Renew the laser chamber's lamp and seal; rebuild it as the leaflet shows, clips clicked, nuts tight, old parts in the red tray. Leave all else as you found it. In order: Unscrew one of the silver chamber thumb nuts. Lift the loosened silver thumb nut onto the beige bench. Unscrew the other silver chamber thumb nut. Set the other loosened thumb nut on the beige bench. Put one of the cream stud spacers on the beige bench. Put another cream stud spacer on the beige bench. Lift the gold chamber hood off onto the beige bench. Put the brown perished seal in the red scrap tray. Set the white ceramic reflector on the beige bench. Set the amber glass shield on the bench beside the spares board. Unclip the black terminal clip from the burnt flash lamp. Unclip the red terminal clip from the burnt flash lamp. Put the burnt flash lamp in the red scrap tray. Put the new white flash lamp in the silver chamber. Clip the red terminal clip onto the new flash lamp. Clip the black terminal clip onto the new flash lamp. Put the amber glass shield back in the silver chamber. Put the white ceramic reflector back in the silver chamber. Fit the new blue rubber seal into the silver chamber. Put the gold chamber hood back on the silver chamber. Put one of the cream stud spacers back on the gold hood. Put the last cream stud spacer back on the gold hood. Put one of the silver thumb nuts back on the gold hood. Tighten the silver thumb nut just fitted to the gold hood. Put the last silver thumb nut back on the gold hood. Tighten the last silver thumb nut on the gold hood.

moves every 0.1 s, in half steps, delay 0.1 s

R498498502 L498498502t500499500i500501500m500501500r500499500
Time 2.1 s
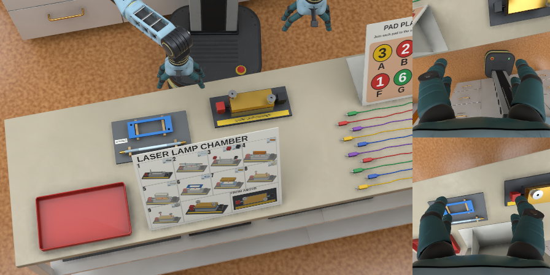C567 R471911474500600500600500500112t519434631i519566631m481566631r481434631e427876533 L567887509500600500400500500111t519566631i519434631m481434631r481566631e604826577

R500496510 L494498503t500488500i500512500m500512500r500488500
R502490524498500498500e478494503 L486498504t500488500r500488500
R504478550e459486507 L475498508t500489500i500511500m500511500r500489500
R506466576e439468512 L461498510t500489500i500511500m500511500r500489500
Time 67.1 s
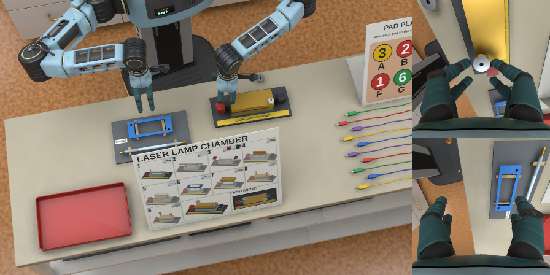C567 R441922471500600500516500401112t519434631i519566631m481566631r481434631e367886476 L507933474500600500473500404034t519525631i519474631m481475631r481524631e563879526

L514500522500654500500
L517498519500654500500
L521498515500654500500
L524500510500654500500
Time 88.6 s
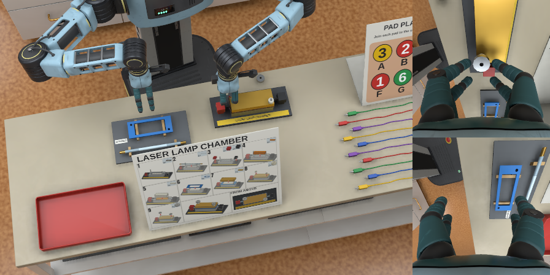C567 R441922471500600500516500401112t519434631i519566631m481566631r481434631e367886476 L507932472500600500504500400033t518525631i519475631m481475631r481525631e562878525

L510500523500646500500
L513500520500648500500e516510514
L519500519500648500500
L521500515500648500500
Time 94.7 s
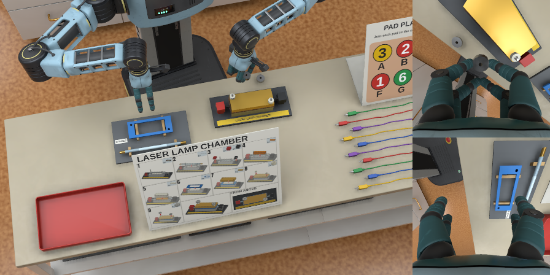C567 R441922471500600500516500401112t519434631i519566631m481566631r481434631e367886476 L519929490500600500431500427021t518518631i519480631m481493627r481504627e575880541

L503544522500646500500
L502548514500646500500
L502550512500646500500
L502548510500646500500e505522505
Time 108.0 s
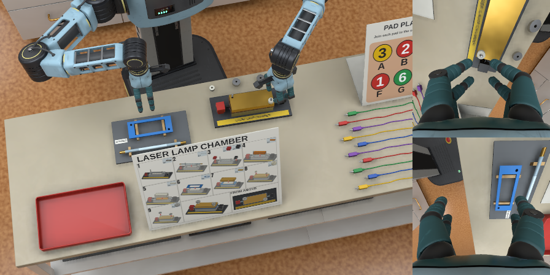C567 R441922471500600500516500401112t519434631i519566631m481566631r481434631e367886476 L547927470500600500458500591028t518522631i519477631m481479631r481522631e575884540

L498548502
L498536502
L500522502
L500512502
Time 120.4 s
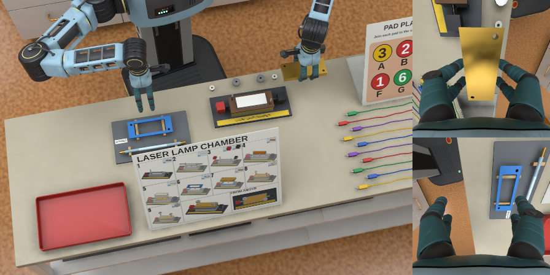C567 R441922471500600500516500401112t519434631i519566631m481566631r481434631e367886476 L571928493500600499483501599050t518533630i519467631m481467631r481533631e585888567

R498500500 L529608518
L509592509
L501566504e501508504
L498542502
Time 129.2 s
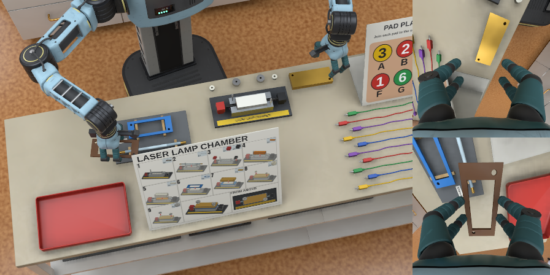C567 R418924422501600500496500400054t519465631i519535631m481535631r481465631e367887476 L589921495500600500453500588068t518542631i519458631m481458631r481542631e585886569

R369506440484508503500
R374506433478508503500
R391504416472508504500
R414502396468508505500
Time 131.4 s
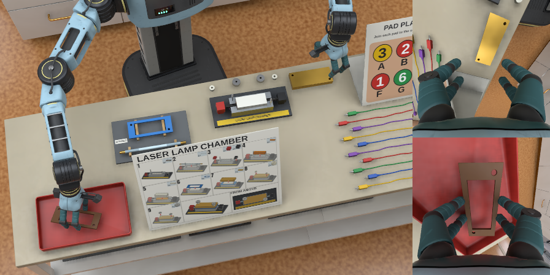C567 R390947375495594467485467407054t519465631i519535631m481535631r481465631e379895469 L589921495500600500453500588068t518542631i519458631m481458631r481542631e585886569

hold
hold
R501498504
R503498504
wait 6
Rt500505499i500491499m500491499r500508499 L483500497500504498500t500491500i500505500m500505500r500495500
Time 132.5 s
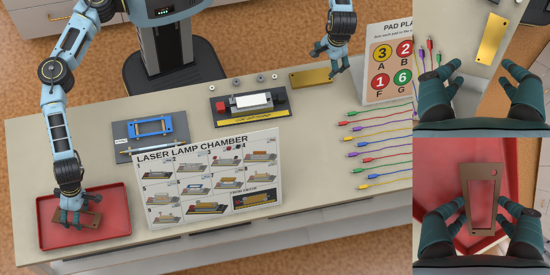C567 R391947375495594467484467407054t519465631i519535631m481535631r481465631e379895469 L589921495500600500453500588068t518542631i519458631m481458631r481542631e585886569

R498496502t500501500i500501500m500501500r500501500 L464502488500506498500
R498492502t500498500i500502500m500502500r500498500 L433506476500510500500t500496500i500505500m500505500r500495500
R498486502t500496500i500504500m500504500r500496500 L407508466500512500500t500497500i500505500m500505500r500495500
R500470502t500494500i500505500m500505500r500494500 L388510459500514500500i500505500m500505500r500495500
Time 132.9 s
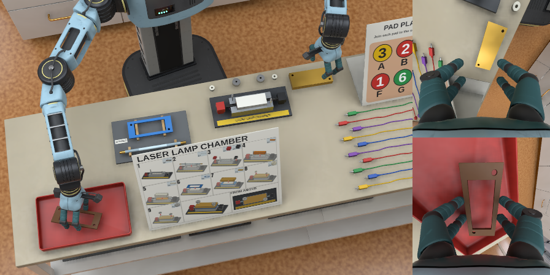C567 R391946375495594467485467407058t519464631i519537631m481538631r481464631e379895469 L582922492500600500456500590056t518535632i519463631m481463631r481538631e584886567

R501454506i500504500m500504500 L379512455500516500500t500491498i500512498m500512498r500488498
R507434519500498500500t500498500i500502500m500502500r500497500 L375512453500516502500t500499500i500502500m500502500r500498500
R516426536502494500500r500499500 L375512453498516502500
R535434567508492499500 L373512454498516502500
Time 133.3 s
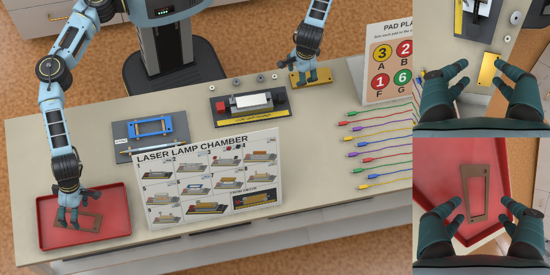C567 R391939377495594467485466407066t519459631i519541631m481541631r481459631e378892470 L563924484501600500464500593044t518530631i519470631m481470631r481531631e583885558

R550450597516490497500 L375512455498516502500t500502500e467494418
R562468620526488498500 L375512455498516502500e460490417
R567476629534488497500 L380510457500516500500
R570482631538488496500 L397510462498516500500
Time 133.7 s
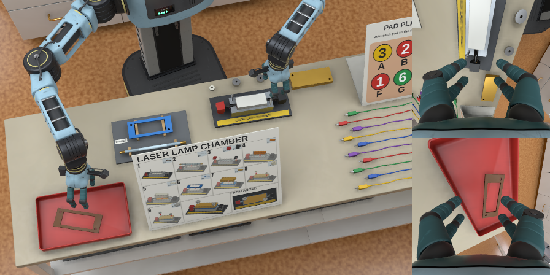C567 R399931392497597474490474404066t519459631i519541631m481541631r481459631e369890474 L542926476501600500473500596049t518533631i519467631m481467631r481533631e578885545

R570482631540488498500 L418510469498514500500
R570482633536488498500 L444512481498512502500
R570480635528486499500e487490510 L464510488498510502500
R570482635520486499500 L481508495
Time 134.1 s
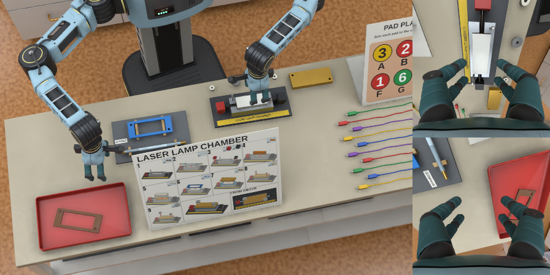C567 R411928413500600493497493400066t519459631i519541631m481541631r481459631e366889477 L529928471501600500481500598049t518533631i519467631m481467631r481533631e571884535

R570482635512486498500 L489506498
R570484635508488499500
R570482635504488499500
R568484635504488499500
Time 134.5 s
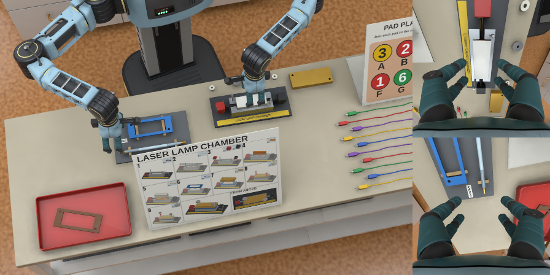C567 R422926434500600498504498400066t519459631i519541631m481541631r481459631e362888480 L527929470500600500483500598049t518533631i519467631m481467631r481533631e570884533

R568482635504488499500
R570484635504488499500
R568484631504488499500
R559486614504488499500e525480482
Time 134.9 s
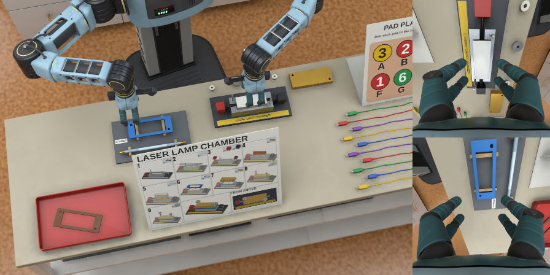C567 R433923456500600498511498401066t519459631i519541631m481541631r481459631e362887480 L527929470500600500483500598049t518533631i519467631m481467631r481533631e570884533

R545488590e524480484
R527494556504494499500e516486489
R513498530e511498492
hold
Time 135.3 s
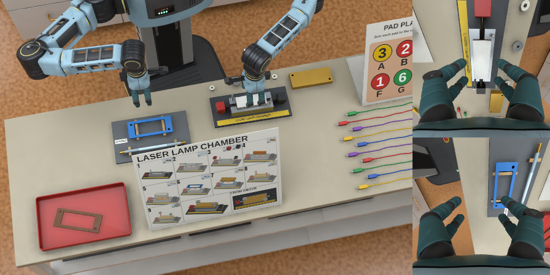C567 R440921469500600499516499401066t519459631i519541631m481541631r481459631e366884477 L527929470500600500483500598049t518533631i519467631m481467631r481533631e570884533

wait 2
R500498502
hold
R502498502 L503500504
hold
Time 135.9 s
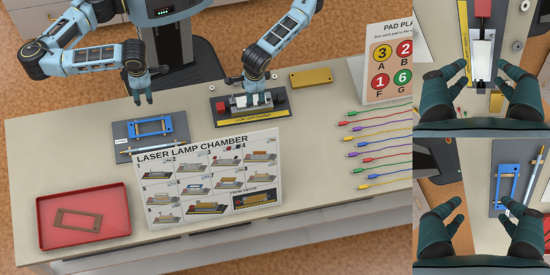C567 R440921470500600500516500401066t519459631i519541631m481541631r481459631e366884477 L527929470500600500483500598049t518533631i519467631m481467631r481533631e570884533

hold
hold
hold
L501514504
L503532504500502500500
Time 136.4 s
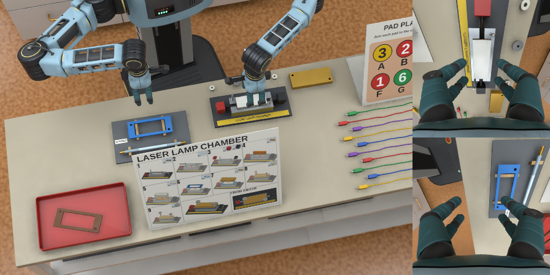C567 R441921470500600500516500401066t519459631i519541631m481541631r481459631e367884477 L527930471500600500483500598049t518533631i519467631m481467631r481533631e570885533

L503550504
L502556502
L502548502
L500536502
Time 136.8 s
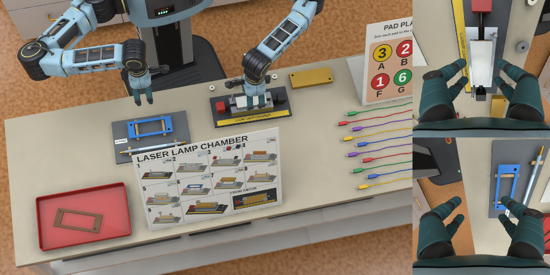C567 R441921470500600500516500401066t519459631i519541631m481541631r481459631e367884477 L527937471500600500484500599050t518533631i519467631m481467631r481533631e571887533

L500522502
L500514502
L500506502
hold
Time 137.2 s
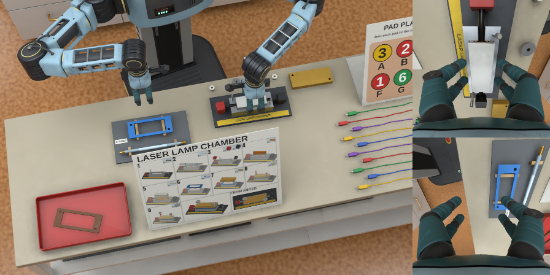C567 R441921470500600500516500401066t519459631i519541631m481541631r481459631e367884477 L528941471500600500484500599049t518533631i519467631m481467631r481533631e571889534

hold
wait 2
Lt500489500i500511500m500511500r500489500
Lt500497499i500505499m500505499r500495499
Lt500496500i500504500m500504500r500496500
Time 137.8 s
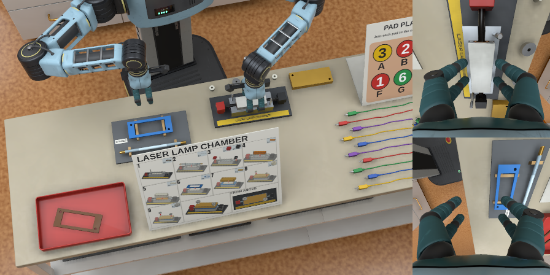C567 R441921470500600500516500401066t519459631i519541631m481541631r481459631e367884477 L528941471500600500484500599040t518528631i519472631m481472631r481529631e571890534

Lt500495500i500505500m500505500r500495500
Lt500495499i500506499m500506499r500494499
Lt500493498i500512497m500511497r500488497
Lt500490497i500517495m500517495r500484495
Lm500516495
hold
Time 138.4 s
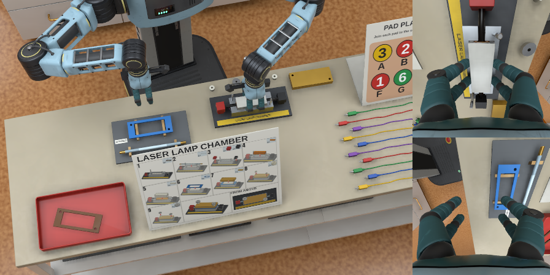C567 R441921470500600500516500401066t519459631i519541631m481541631r481459631e367884477 L528941471500600500484500599033t518525631i519475631m481475631r481525631e571890534

hold
L498488502
L498472502
L500444502
L500414502
L507398503
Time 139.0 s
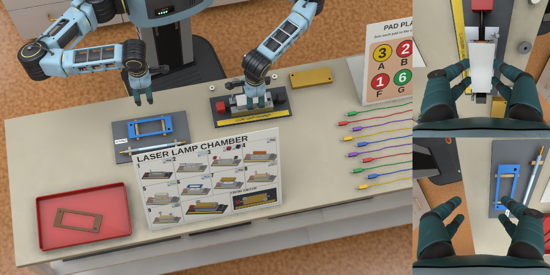C567 R441921470500600500516500401066t519459631i519541631m481541631r481459631e367884477 L528936471500600500484500599033t518525631i519475631m481475631r481525631e571888534

L515404504
L541428504
L576458506
L606482507e527494540
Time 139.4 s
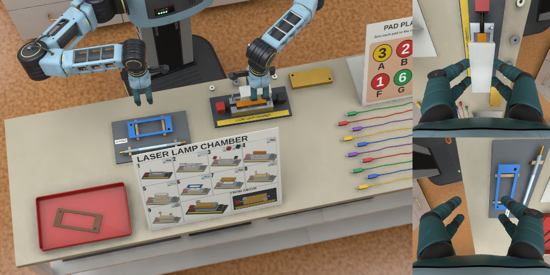C567 R441921470500600500516500401066t519459631i519541631m481541631r481459631e367884477 L531922471500600499484501599033t518525631i519475631m481476631r481525631e571883534

L625498508
R500498502 L633508509
L635512511
L631524509
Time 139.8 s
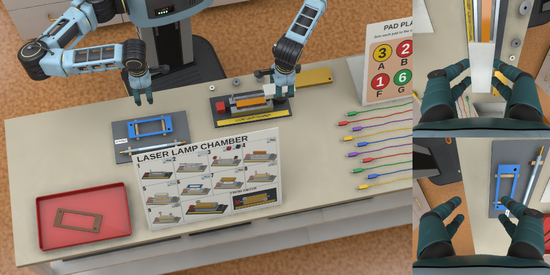C567 R441921470500600500516500401066t519459631i519541631m481541631r481459631e367884477 L551922472499600500484500599033t518525631i519475631m481476631r481525631e576883542

L623540509500498498500
L601566508
L572594507
L541604505
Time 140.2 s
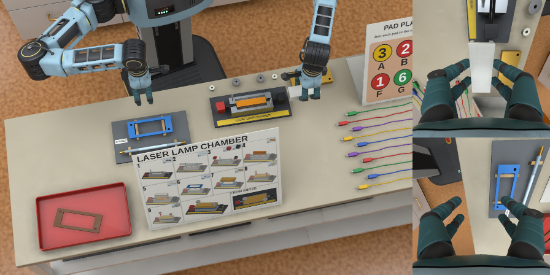C567 R441921470500600500516500401066t519459631i519541631m481541631r481459631e367884477 L571929473499600500483500599033t518525631i519476631m481476631r481525631e579886548

L519598503
L504578501
L498554502
L498532502
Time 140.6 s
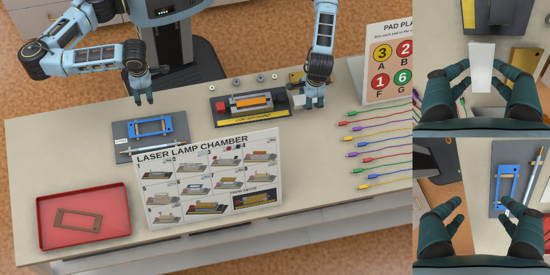C567 R441921470500600500516500401066t519459631i519541631m481541631r481459631e367884477 L575945473500600500483500599033t518525631i519476631m481476631r481525631e580892550

L498518502
hold
L498504500
L498500502
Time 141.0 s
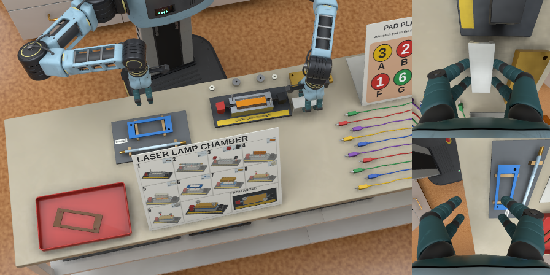C567 R441921470500600500516500401066t519459631i519541631m481541631r481459631e367884477 L574948473500600500483500598033t518525631i519476631m481476631r481525631e580893550

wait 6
L498496500
hold
hold
hold
L498498502
Rt500496501i500504501m500504501r500496501
Rt500488502i500512502m500512502r500488502
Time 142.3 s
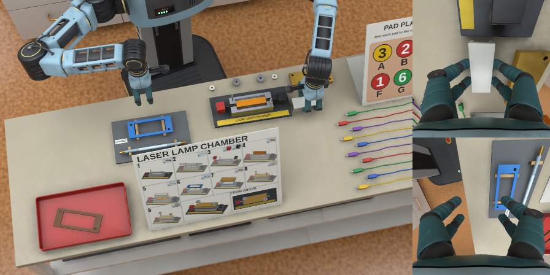C567 R441921470500600500516500401066t519459631i519541631m481541631r481459631e367884477 L574948473500600500483500599033t518525631i519476631m481476631r481525631e580893550

Rt500481501i500520501m500519501r500481501
Rt500481499i500520499m500520499r500480499
Rt500487498i500514498m500514498r500486498
Rt500494499
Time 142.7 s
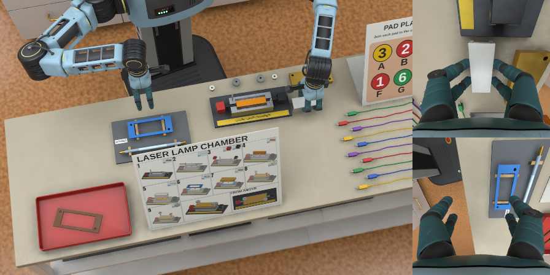C567 R441921470500600500516500401103t519440632i519559633m481558633r481442633e367884477 L574948473500600500483500599033t518525631i519476631m481476631r481525631e580894550

hold
hold
R518502501t500506500i500494500m500494500r500506500 Lt500493499i500512497m500511497r500488497
R543502501t500512500i500488500m500488500r500512500 Lt500498499i500504499m500504499r500496499
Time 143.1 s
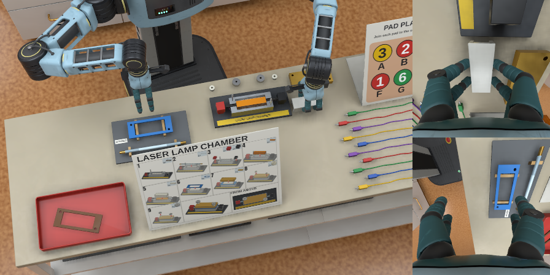C567 R441921470500600500516500401112t519434631i519565631m481565631r481435631e367884477 L574948473500600500483500599033t518525631i519475631m481476631r481525631e580894550

R581506501t500511500i500488500m500488500r500512500 L498494502t500501500i500499500m500499500r500501500
R612508502t500511500i500489500m500489500r500511500 L500488502t500503500i500497500m500497500r500503500
R634510505500500498500t500511500i500489500m500489500r500511500 L500472502t500505500i500495500m500495500r500505500
R643510505t500511496i500489496m500489496r500511496e637486458 L500456502t500507500i500492500m500493500r500507500
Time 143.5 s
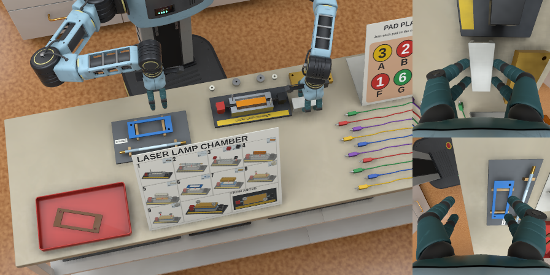C567 R454922470499600501516501401086t519449632i519552631m481551631r481449631e377883471 L574947473500600500483500598038t518528631i519473631m481473631r481527631e580893550

R647508505t500511489i500489490m500489490r500511490e639486470 L504434512500494500500t500505500i500494500r500505500e500472502
R646508503t500516482i500485484m500485484r500515484e639488482 L512418524502486500500i500497500m500497500
R646508503t500514485i500485484m500485484r500515484e641494494 L530412548500476500500
R647510505t500510489i500488487m500488487r500512487e641496506 L546418572500470500500
